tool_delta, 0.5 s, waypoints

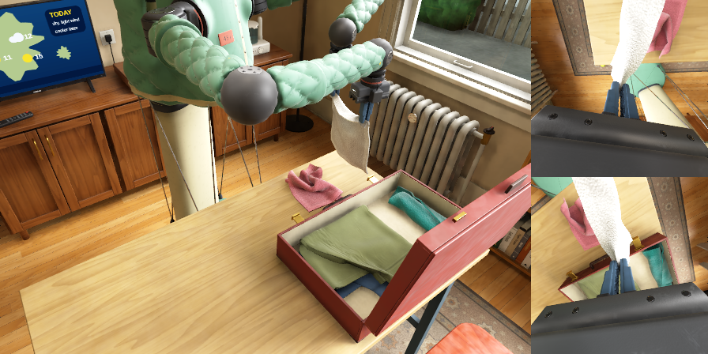R 318 627 1072, 0 100 0, 94 0 34, 5. L 250 627 1255, 0 100 0, -94 0 -34, 5. Base. Camera 939, 0 63 78, 100 -1 0

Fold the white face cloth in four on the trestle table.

R496492489500500502502 L503502489500500502502 B500500500
